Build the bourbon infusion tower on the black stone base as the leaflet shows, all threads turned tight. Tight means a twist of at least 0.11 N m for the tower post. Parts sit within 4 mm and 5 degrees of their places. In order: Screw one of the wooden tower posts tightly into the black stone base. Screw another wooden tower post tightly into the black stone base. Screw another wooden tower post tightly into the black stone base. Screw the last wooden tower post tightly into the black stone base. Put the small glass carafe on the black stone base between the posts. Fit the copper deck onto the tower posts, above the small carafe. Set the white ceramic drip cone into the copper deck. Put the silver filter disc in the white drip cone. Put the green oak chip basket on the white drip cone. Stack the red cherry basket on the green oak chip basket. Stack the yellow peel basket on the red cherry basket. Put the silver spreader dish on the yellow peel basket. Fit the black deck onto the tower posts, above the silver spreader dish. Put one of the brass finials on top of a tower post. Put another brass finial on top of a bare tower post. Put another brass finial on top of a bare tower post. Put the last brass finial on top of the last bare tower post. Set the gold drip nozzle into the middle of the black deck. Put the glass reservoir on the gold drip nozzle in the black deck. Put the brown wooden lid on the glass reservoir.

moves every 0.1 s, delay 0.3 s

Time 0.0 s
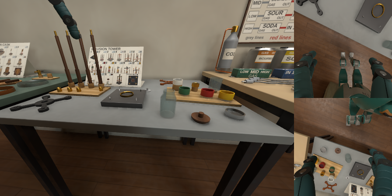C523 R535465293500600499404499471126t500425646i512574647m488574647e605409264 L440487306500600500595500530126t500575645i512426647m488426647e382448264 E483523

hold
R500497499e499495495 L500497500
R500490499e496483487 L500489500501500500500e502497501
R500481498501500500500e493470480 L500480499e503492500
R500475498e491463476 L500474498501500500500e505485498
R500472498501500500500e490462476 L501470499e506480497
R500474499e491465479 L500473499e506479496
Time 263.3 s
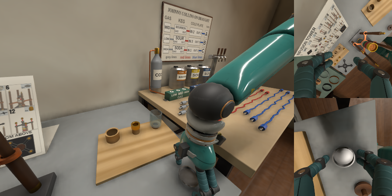C523 R526578295500600500532500405068t500457646i512542647m488542647e587482315 L377467289500600500591500459051t500535646i512466647m488467647e391433220 E471523

R500500501t500505500i500495500m500495500
Rt500505500i500495500m500495500
Rt500505500i500495500m500495500
Rt500505500i500495500m500495500
Rt500505500i500495500m500495500
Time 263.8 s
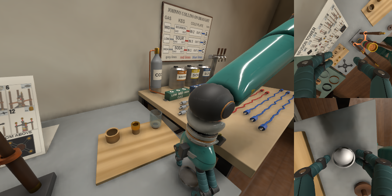C523 R526578295500600500532500405061t500461646i512539647m488538647e587482315 L377467289500600500591500459051t500535646i512466647m488467647e391433220 E471523

Rt500505500i500495500m500495500
Rt500501500i500499500m500499500
Rt500504499i500497499m500497499
Rt500509498i500494499m500494499
Rt500512497i500491498m500491498
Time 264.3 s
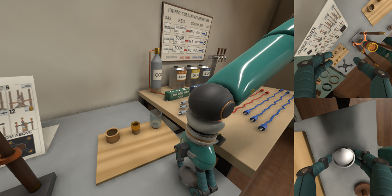C523 R526578295500600500532500405051t500465646i512534647m488533647e587482315 L377467289500600500591500459051t500535646i512466647m488467647e391433220 E471523

hold
Ri500490498m500490498
Rt500511498
hold
Ri500491499
hold
E502500
E518500
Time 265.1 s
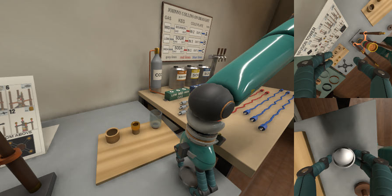C523 R526578295500600500532500405049t500467645i512533646m488532646e587482315 L377467289500600500591500459051t500535646i512466647m488467647e391433220 E471523

E546500
E580500
E609500
E625500
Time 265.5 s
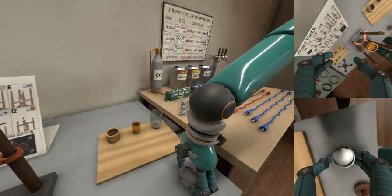C523 R528578294500600500530500405049t500467645i512533647m488532646e588482313 L378467291500600500590500457051t500535646i512466647m488467647e391433222 E472523

E626500
E609500
E578500
hold
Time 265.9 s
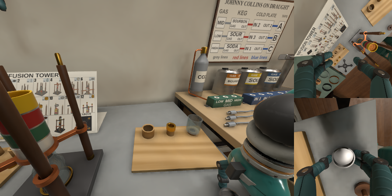C523 R551578277500600500490500400049t500467645i512533647m488532646e614482270 L412467332500600500566500425051t500535646i512466647m488467647e396433264 E495523

hold
hold
hold
hold
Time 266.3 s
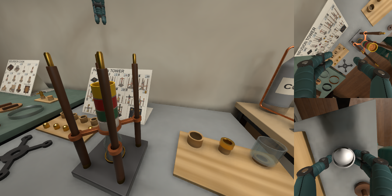C523 R565578252500600500453500412049t500467645i512533647m488532646e621482222 L457467356500600500533500406051t500535646i512466647m488467647e417433299 E517523

hold
hold
R500490502e500491503
R498478506
R494468517
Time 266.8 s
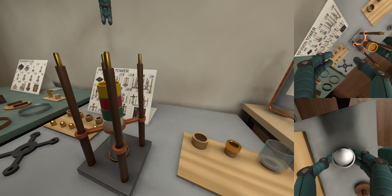C523 R565578251500600500451500413049t500467645i512533647m488532646e621482219 L460467357500600500531500405051t500535646i512466647m488467647e419433301 E519523

R490462529
R487458537
R485458541499500500500
R485458542e484479530
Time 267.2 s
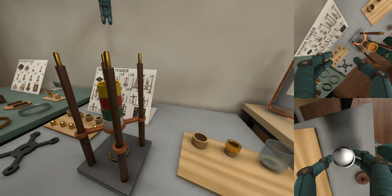C523 R563568256500600501451500413049t500467645i512533647m488532646e621477221 L460466357500600500531500405051t500535646i512466647m488467647e419433301 E519523

R484459543499499500500e482479530
R483459543e480482528
R482459542500498500500e478483527
R480459540
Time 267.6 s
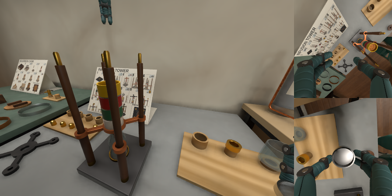C523 R557549274500600500451500413049t500467645i512533647m488532646e615468232 L460466357500600500531500405051t500535646i512466647m488467647e419433301 E519523

R477460538500498499500
R473458536500497499500
R470458531500497500500
R465458527501498500500
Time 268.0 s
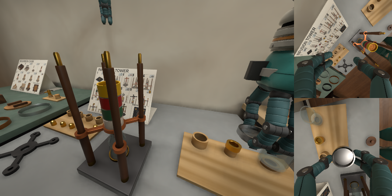C523 R549532292500600499454499411049t500467645i512533647m488532646e606460244 L460467357500600500531500405051t500535646i512466647m488467647e419433301 E519523

R462459523501498500500
R458460517500497500500
R455461511
R452463506500498500500
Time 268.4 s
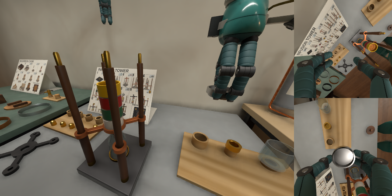C523 R537516304500600500457500410049t500467645i512533647m488532646e592453256 L460466357500600500531500405051t500535646i512466647m488467647e419433301 E519523

R450465503500498500500
R448468502500498500500
R446471502501498500500
R445478503501498500500
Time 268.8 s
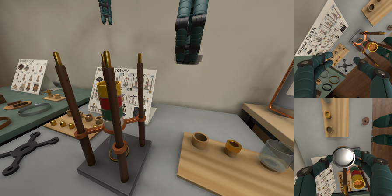C523 R515497310500600499461499408049t500467645i512533647m488532646e575445263 L460466357500600500531500405051t500535646i512466647m488467647e419433301 E519523

R444487504
R447505505500499500500
R454523505
R466538504
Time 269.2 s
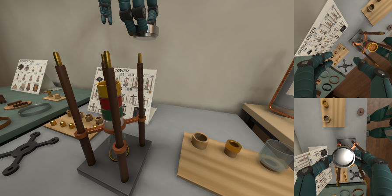C523 R492486312500600500463500407049t500467645i512533647m488532646e553439267 L460466357500600500531500405051t500535646i512466647m488467647e419433301 E519523

R479545503
R490540502
R497528501
R500514500
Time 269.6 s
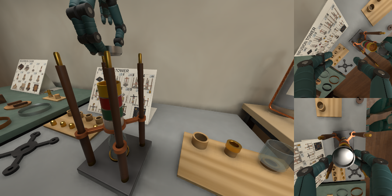C523 R474497314501600499464500407049t500467645i512533647m488532646e533443268 L460467357500600500531500405051t500535646i512466647m488467647e419433301 E519523

hold
R500500500
hold
hold
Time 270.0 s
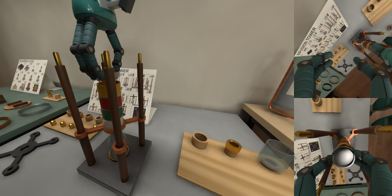C523 R473507314500600500464500407049t500467645i512533647m488532646e531450269 L460466357500600500531500405051t500535646i512466647m488467647e419433301 E519523

R499501499
R499503498501500501500
R499504498
R500504500500500500500
R500505500
R500505500
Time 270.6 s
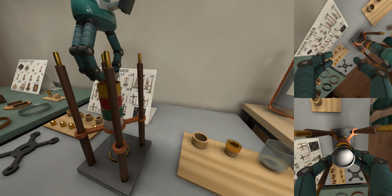C523 R472508314500600500464500407049t500467645i512533647m488532646e532450270 L460466357500600500531500405051t500535646i512466647m488467647e419433301 E519523

R500505500
R500505500
hold
hold
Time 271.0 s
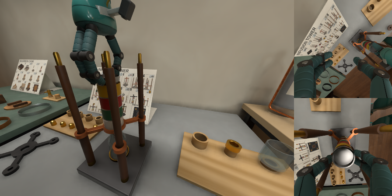C523 R472510314500600500464500407049t500467645i512533647m488532646e532451270 L460466357500600500531500405051t500535646i512466647m488467647e419433301 E519523

R500500500
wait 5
Rt500506499i500495499m500496499
R500499500t500499500i500499500m500499500
Rt500498500i500502500m500502500
Rt500498500i500503500m500503500
Rt500497500i500504500m500504500
Rt500492500i500508500m500508500
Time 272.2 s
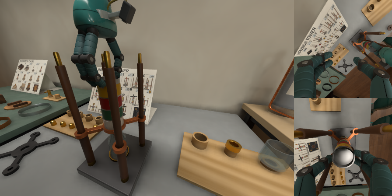C523 R472511314500600500464500407051t500465645i512533647m488533647e532452270 L460466357500600500531500405051t500535646i512466647m488467647e419433301 E519523

Rt500493500 E501500
E513500
E539500
E568500
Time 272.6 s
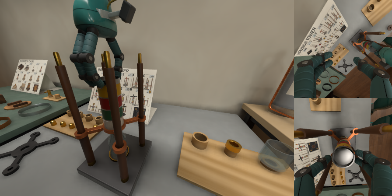C523 R472511314500600500464500407062t500460645i512539647m488539647e532452270 L460466357500600500531500405051t500535646i512466647m488467647e419433301 E519523

E585500
E581500
E557500
hold
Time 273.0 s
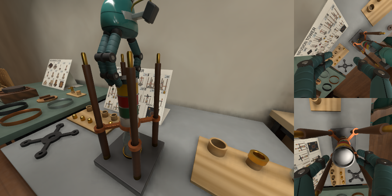C523 R488511316500600500448500415068t500457645i512542647m488542646e539452263 L483466361500600500514500401051t500535646i512466647m488467647e433433313 E529523

hold
hold
hold
hold
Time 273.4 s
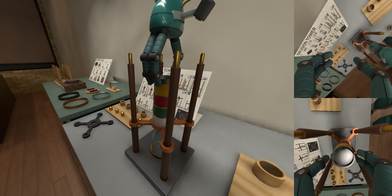C523 R509511316500600501429500430068t500457645i512542647m488542646e546452252 L515466360500600500489500401051t500535646i512466647m488467647e455433326 E543523

hold
R500490500 L495493500t500503500i500497500m500497500
R500478499 L487488501t500512500i500489500m500488500
R505465497 L473493502t500512500i500488500m500488500
R511457494 L462505503
R518456489 L456521503500499500500i500496500
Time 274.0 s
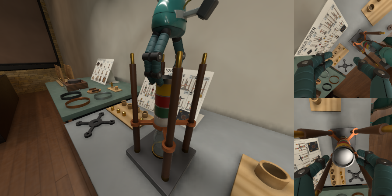C523 R509509316500600500428500430068t500457645i512542647m488542646e546451251 L516466360500600500489500401052t500535646i512466647m488466647e455432326 E543523

R525462482 L457534503500497500500
R534475473 L459541503500494500500
R540488465 L462544502500491500500
R542500460 L464546502499489500500
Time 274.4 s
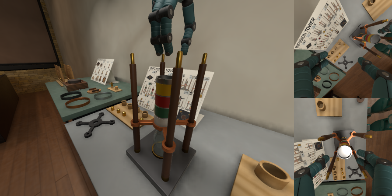C523 R514492313500600501429501430068t500457645i512542647m488542646e549442248 L501468361500600501489501401075t500547646i512454647m488455647e440434328 E543523

R541508460 L465547502499488500500e462511493
R541513460 L464548503500486500500
R540516460 L465548502500485500500
R541518461 L465548502500485500500
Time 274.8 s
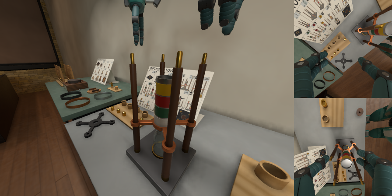C523 R529486299500600501428501430068t500457645i512542647m488542646e568437236 L484487362500600501502501400075t500547646i512454647m488454647e420441329 E543523

R540519462 L466548501500484500500
R538519464 L465548500500484500500
R535517467 L465548500500484499500
R527514475 L465549499500484499500
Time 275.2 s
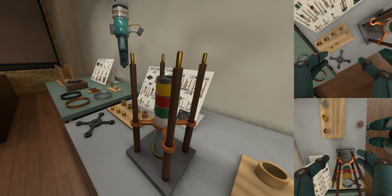C523 R545492283500600501428500430068t500457645i512542647m488542646e587441219 L471505363500600500521500402075t500547646i512454647m488454647e406446325 E543523

R518510483 L465548498500484500500
R509506491 L464548498500484500500
L465548496500485500500
L466548495500487500500
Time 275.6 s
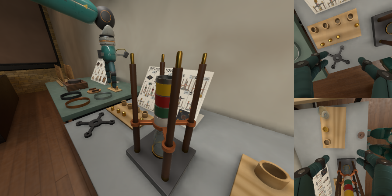C523 R561500267500600501428500430068t500457645i512542647m488542646e598446203 L454529363500600500546500411075t500547646i512454647m488454647e397449321 E543523

L467548495501488500500
L470548495501489500500e501508504
L476545495500492500500
L485536497500495499500
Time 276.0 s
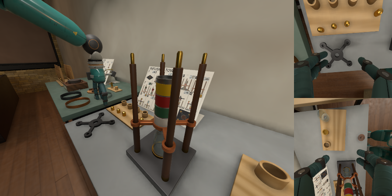C523 R564502265500600500428500430068t500457645i512542647m488542646e599446200 L439549361500600500565500424075t500547646i512454647m488454647e393452319 E543523

L491527498500497500500
L497514500
hold
hold
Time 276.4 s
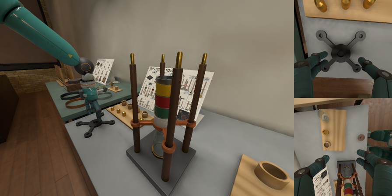C523 R564502265500600500428500430068t500457645i512542647m488542646e599446200 L429568359500600500574500433075t500547646i512454647m488454647e394457322 E543523

hold
L499505500501499500500
L498511501501498501500
L498514501
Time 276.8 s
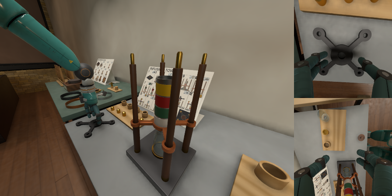C523 R564502265500600500428500430068t500457645i512542647m488542646e599446200 L428572359500600500575500434075t500547646i512454647m488454647e395459323 E543523

L499513500
L499508500
hold
L501501500501500500500
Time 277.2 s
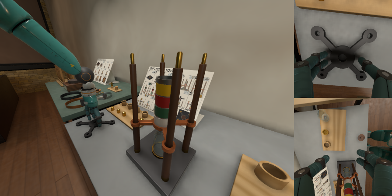C523 R564502265500600500428500430068t500457645i512542647m488542646e599446200 L427576360499600501576502435075t500547646i512454647m488454647e397461324 E543523

hold
hold
L500501501t500496500i500504500m500504500
L500501502t500495500m500505500
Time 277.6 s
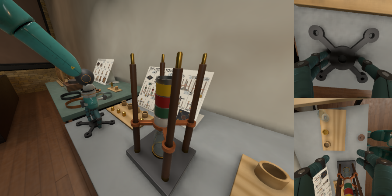C523 R564502265500600500428500430068t500457645i512542647m488542646e599446200 L427578360499600501576502435075t500547645i512454647m488454647e397462324 E543523

Li500505500m500505500
Lt500495500i500505500m500505500
Lt500495500i500505500m500505500
Lt500495500i500505500m500505500
Lt500495500i500505500m500500499
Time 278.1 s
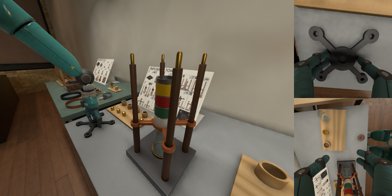C523 R564502265500600500428500430068t500457645i512542647m488542646e599446200 L427578360499600501576501435069t500545645i512458647m488458647e397462324 E543523

Lt500495500i500505500m500499500
Lt500499500i500501500m500501500
Lt500491499i500507499m500508500
Lt500481497i500514497m500515498
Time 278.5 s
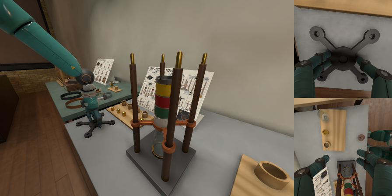C523 R564502265500600500428500430068t500457645i512542647m488542646e599446200 L427578360499600501576501435062t500542645i512463647m488462646e397462324 E543523

Lt500474494i500520495m500519496
Li500518496
Lt500473494i500519496m500519496
hold
L499499500
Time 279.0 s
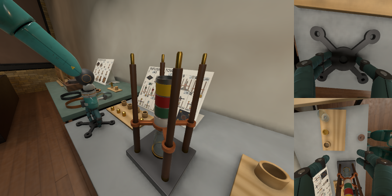C523 R564502265500600500428500430068t500457645i512542647m488542646e599446200 L427578360499600501576501435058t500540645i512465646m488464646e397462324 E543523

L499490500t500474494
L502477501500501500500
L512462501500505500500
L522452499500510501500
L531448498500514501500
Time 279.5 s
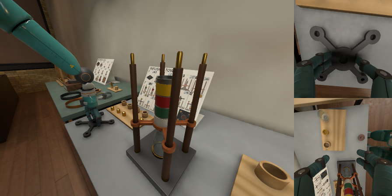C523 R564502265500600500428500430068t500457645i512542647m488542646e599446200 L427575360499600501576502435057t500539645i512465646m488464646e397461324 E543523

L535448498500516500500
L537448498500518500500
L538449498500520500500
L537450497499522500500
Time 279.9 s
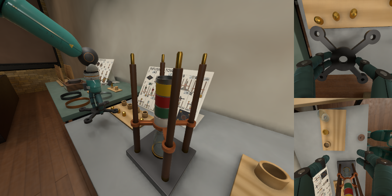C523 R564502265500600500428500430068t500457645i512542647m488542646e599446200 L437555359499600502565502424057t500539645i512465646m488464646e393454320 E543523

L537449496499523501500
L538449494499524501500e516490507
L537450493499524500500
L536449492500525500500
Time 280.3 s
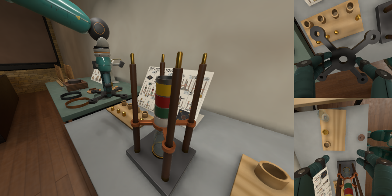C523 R564502265500600500428500430068t500457645i512542647m488542646e599446200 L453533358499600502538502407057t500539645i512465646m488464646e394450320 E543523

L535449490500525500500
L535449488499524500500
L536450485499524501500
L537454478500524501500
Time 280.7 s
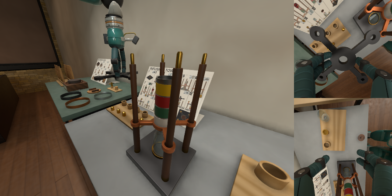C523 R564502265500600500428500430068t500457645i512542647m488542646e599446200 L469511355500600502501502400057t500539645i512465646m488464646e401446323 E543523

L538461471500523500500e529484505
L538469463500522500500
L538477457500521500500
L538486453499519500500
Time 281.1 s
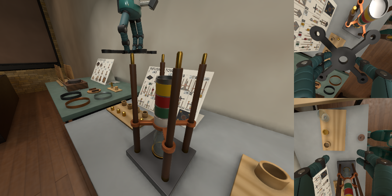C523 R564502265500600500428500430068t500457645i512542647m488542646e599446200 L484491347500600502465502406057t500539645i512465646m488464646e412442326 E543523

L536494451499516500500
L530505458500513500500
L523513467500510499500e523498501
L512520481499506499500e512503502
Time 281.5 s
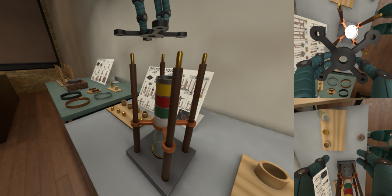C523 R564502265500600500428500430068t500457645i512542647m488542646e599446200 L501482328500600502439502421057t500539645i512465646m488464646e426436328 E543523

L504522493e503506503
L500515500e500505502
L500504501
hold
